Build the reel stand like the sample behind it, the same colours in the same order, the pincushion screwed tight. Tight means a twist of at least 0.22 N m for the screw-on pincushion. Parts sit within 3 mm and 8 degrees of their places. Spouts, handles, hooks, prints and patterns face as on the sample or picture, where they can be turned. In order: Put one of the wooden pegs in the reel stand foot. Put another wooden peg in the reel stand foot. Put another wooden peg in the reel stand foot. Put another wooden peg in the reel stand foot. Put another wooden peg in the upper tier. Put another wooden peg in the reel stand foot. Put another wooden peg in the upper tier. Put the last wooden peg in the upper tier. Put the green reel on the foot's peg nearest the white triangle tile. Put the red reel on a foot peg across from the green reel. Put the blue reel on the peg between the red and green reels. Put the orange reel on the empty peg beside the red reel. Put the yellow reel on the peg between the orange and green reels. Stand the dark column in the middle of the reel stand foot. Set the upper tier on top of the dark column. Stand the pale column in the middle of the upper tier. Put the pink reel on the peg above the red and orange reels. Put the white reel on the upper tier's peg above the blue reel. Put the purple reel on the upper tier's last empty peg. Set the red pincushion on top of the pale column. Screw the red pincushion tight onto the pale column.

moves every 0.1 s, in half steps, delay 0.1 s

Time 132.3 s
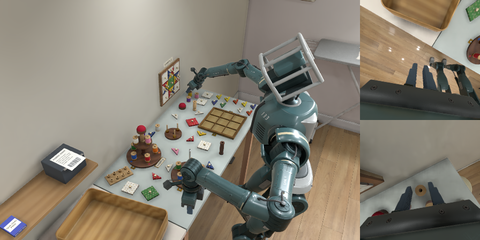C538 R512800719462584539571499571041e586722655 L504749432499600499523501597015e569705397

R500510500
hold
hold
R500500500501500498460
hold
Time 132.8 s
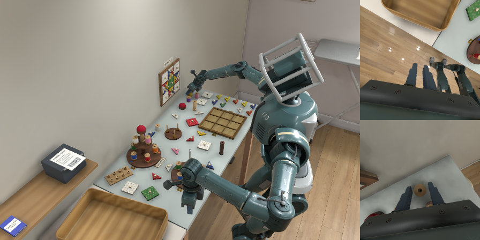C538 R512802719462584539571499571041e585723655 L504749432499600499523501597015e569705397

R500500500500500500500
hold
hold
hold
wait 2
R500484500
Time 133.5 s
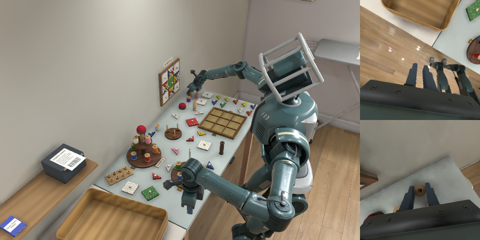C538 R512802719462584539571498571028e585723655 L504749432499600499523501597015e569705397

R499462497
R498434485500494500500
R497420467500488500500
R492440434500478500500
R485468403500466500500e550474514
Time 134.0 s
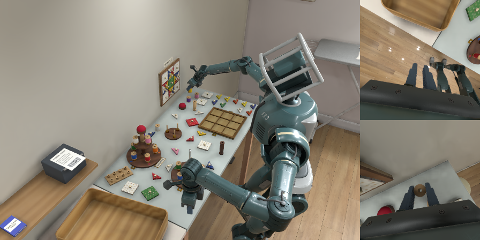C538 R512790716461584538568498574028e592716658 L504749432499600499523501597015e569705397

R484490389498460499500e541484509
R484496385498460499500e531494507
R486498386498462499500e525498506
R484496385499460502500e518500502
R485498387499460502500e511500502
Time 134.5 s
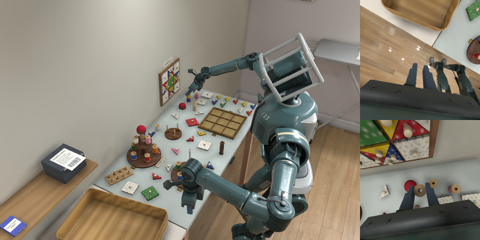C538 R508786687451584523540498592028e602712660 L504749432500600499523501597015e569705397

R485498387498462499500e503498502
R486498386498462499500e496498500
R487496384498460499500e491498499
R487496384500460500500e483498497
R488496387500462500500e477496495
